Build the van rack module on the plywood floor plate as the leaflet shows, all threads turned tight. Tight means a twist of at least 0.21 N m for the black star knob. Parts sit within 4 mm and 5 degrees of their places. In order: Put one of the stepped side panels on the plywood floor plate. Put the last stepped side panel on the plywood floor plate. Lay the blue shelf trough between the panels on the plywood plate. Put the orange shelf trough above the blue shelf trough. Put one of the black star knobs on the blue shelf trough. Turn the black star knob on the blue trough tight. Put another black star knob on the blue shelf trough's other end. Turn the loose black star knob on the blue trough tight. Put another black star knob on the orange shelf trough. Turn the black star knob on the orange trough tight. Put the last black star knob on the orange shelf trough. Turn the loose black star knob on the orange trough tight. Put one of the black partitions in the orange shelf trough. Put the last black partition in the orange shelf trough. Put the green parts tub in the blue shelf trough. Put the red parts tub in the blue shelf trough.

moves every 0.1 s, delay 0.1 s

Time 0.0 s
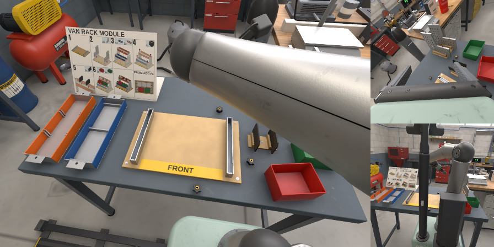C552 R540567346561552559551532420110e547519234

hold
R500497500
R500490500e500491500
R500482500e500482500
R500477500e500478500
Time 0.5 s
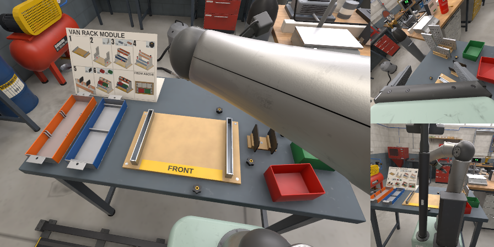C552 R540566346561552559551532420110e547520233

R500476500e500479499
R500477500e500480500
R500480500e500480500
R500484500e500480501
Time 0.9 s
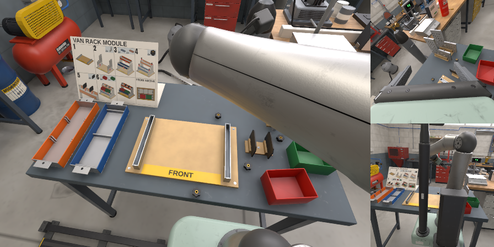C552 R540565346561552559551532420110e547520233

R500490500e499482501
hold
hold
hold
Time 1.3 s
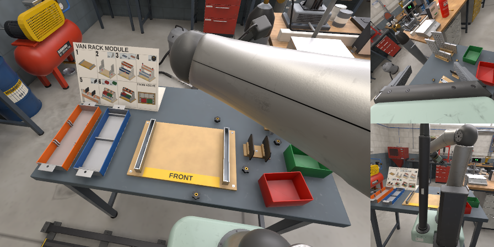C552 R540568346561552559551532420110e547519234

hold
hold
B500498500
B500492500
B500483500
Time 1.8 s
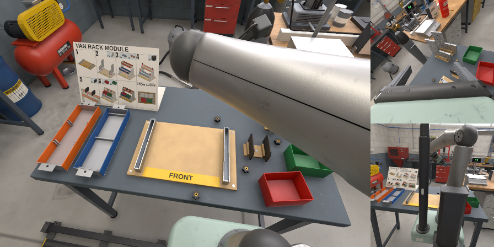C552 R540567346561552559551532420110e547519233

B500473500
B500465500
B500458500
B500451500
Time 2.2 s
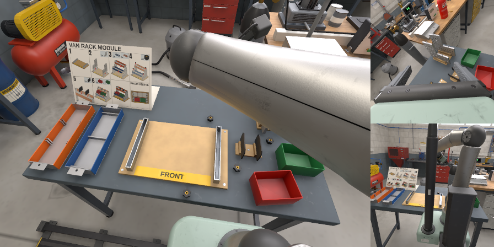C552 R540567346561552559551532420110e547519234

B500445500
B500440500
B500436500
B499433501
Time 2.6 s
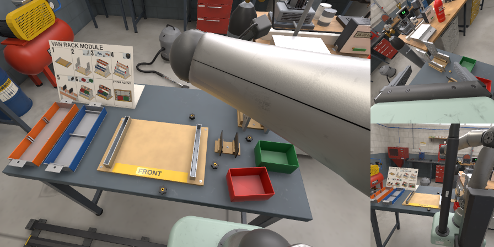C552 R540567346561552559551532420110e547519234

B499432501
B500431500
B500432500
B500434500
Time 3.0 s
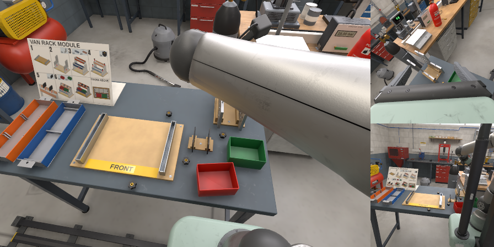C552 R540567346561552559551532420110e547519233

B500438500
B500442500
B500447500
B499453500
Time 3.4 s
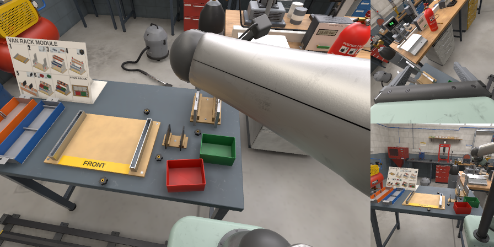C552 R540567346561552560551532420110e547519233

B499461500
B501469500
B501477500
B499486500
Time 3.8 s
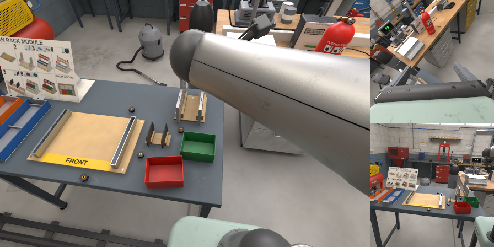C552 R540567346561552560551532420110e547519234

hold
hold
hold
hold
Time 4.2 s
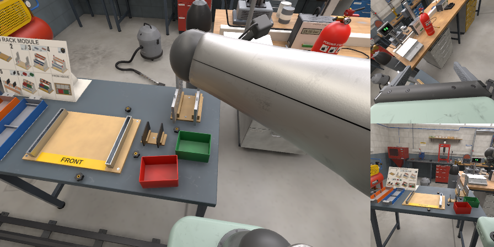C552 R540567346561552560551532420110e547519233

hold
hold
hold
hold
R499500501
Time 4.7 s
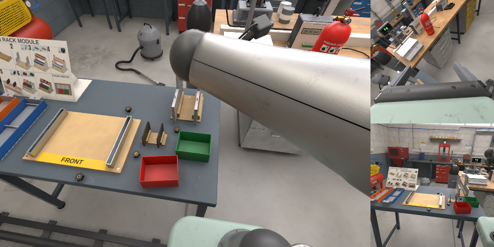C552 R540567346561552559551532420110e547519234

R495500504499498498500
R490501509498497495500
R486502513497496493500e488497515
R481504518496494492500e485497519
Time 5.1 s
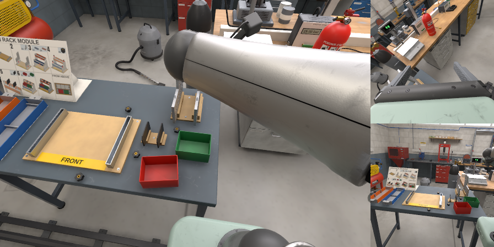C552 R537567349562550560555527421110e546518236

R476506522495492490500e485497525
R472510526494490489500e484498531
R468514529493489489500e485499536
R466518530492488490500
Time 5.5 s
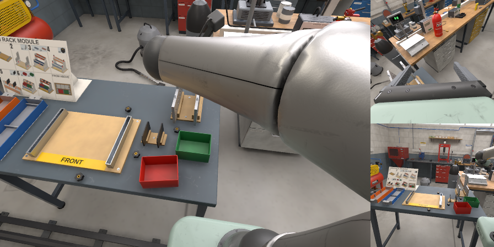C552 R526571359561546564568511427110e539517247

R464523532491486490500
R462527533490485491500e492506548
R462529533490485493500e498509551
R466530533490486496500e503512551
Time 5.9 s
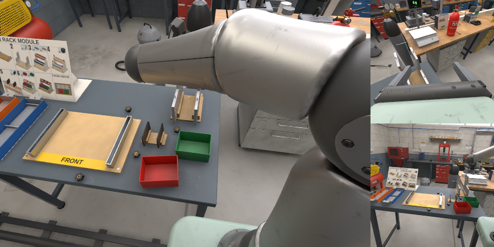C552 R510581373554548569581491443110e534519267

R467529530490486498500e507515550
R469526529491486500500e513518548
R473522528492487502500e517520545
R478517526493488504500e521521542
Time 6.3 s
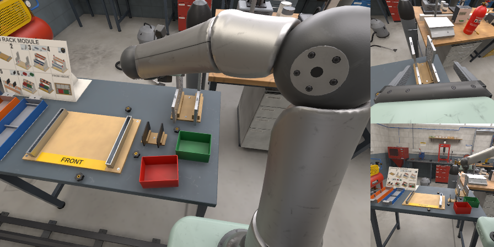C552 R496593387541557571591482463110e537525289

R483512525495489506500e524522537
R488507524496491507500e526522533
R493502523497493507500e526522528
R497499521498494507500e525521523
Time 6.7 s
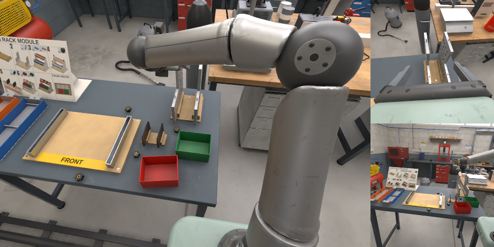C552 R489598398525565571597488478110e547535307

R501497519499496507500e523519518
R503495516500497506500e520516514
R504495513500498505500e517513510
R504496509500498504500e513510507
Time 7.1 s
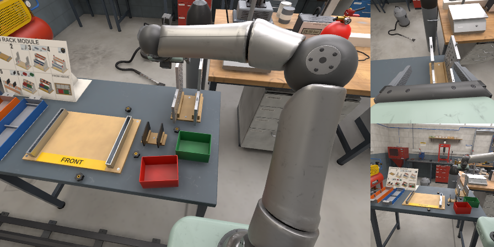C552 R490596406514568571599497484110e557544315

R503497506e508506504
R501499503501500501500e503503502
hold
R500500500500500500500
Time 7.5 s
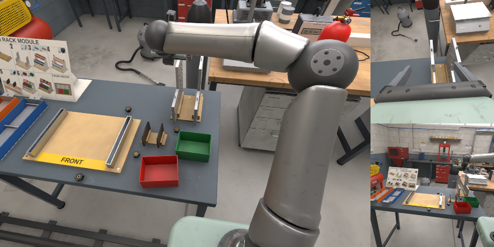C552 R491595408511568572599500485110e560547317

hold
R500501499500500500460
R500505499500500500460
R500510500500500500460
R500518503
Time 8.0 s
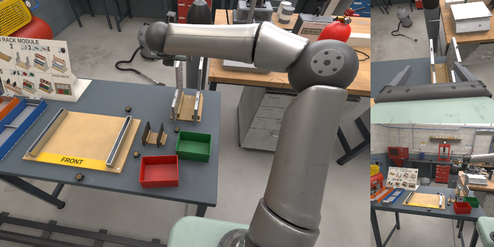C552 R491597408511569572599500485110e560547317

R501524506
R501524509
R501519510500500500460e500512511
R501511507500500500478
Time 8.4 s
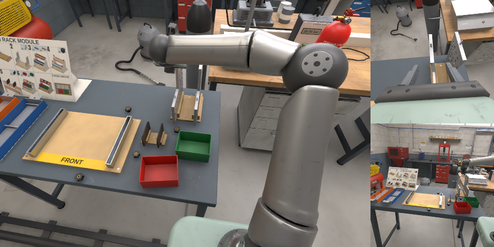C552 R491606411511569572599500485065e560550320

R501505504
R500501501
hold
hold
hold
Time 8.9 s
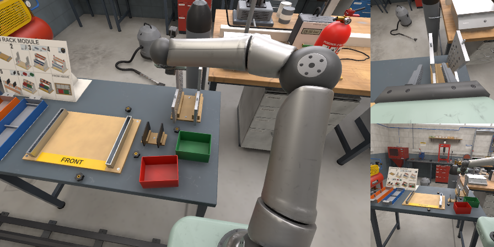C552 R492609412511569572599500485048e560552322

R501506506
R502512513
R503517518
R502518519
R503519520e498517513
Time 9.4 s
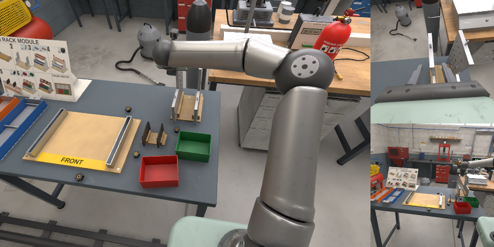C552 R492613417511569572599500485048e559555325

R503517518e499517512
R502513513
R501508508
R500504504
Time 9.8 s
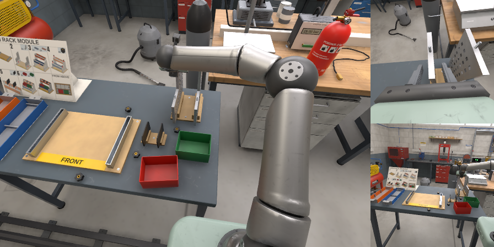C552 R494620425511569572599500485048e558562330

hold
hold
R501500500500500500460
R501500500500500500460
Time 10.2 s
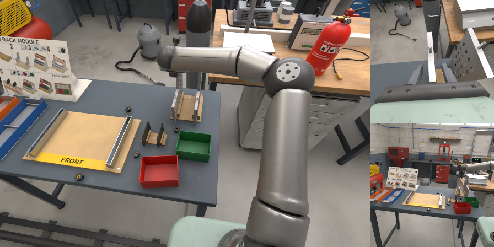C552 R494621426511569572599500485048e558563331

R500500500500500500470
hold
R500499500
R500494500
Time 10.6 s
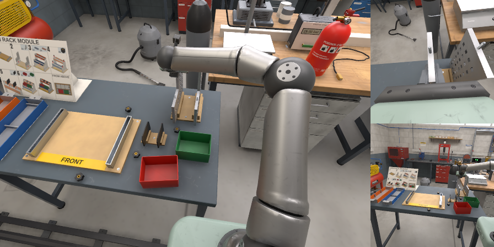C552 R494621426511569572599500485012e558563331

R500488500
R500479500
R500472499
R500469499e500491494
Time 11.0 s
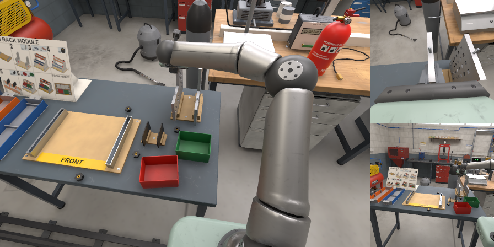C552 R494615426511569572599500485012e558561329

R500471500
R500477500
R499483499
R500492499
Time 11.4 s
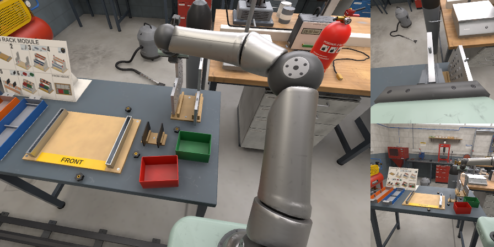C552 R494604426511569572599500485012e557557327

hold
R500499500
hold
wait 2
B500503500
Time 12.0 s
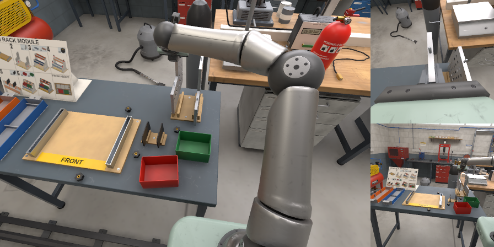C552 R494603426511569572599500485012e557556326

B500512500
B500525500
B500538500
B501549500
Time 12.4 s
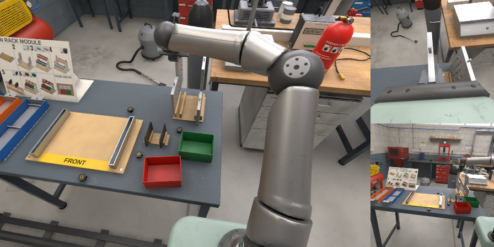C552 R494603426511569572599500485012e557556326

B501556500
B500560500
B500562500
B500561500
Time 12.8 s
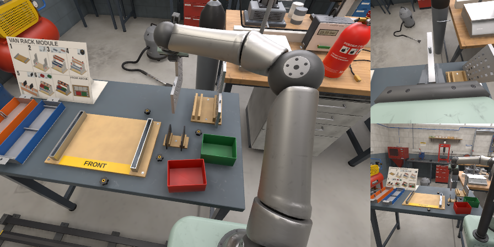C552 R494603426511569572599500485012e557556326

B500557500
B500549500
B500540500
B500528500
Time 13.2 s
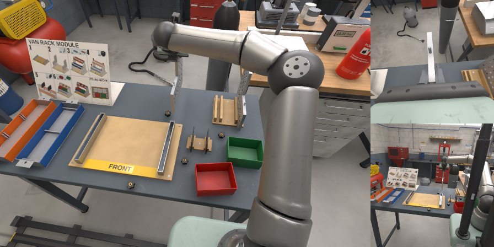C552 R494603426511569572599500485012e557556326

B500515500
hold
hold
hold
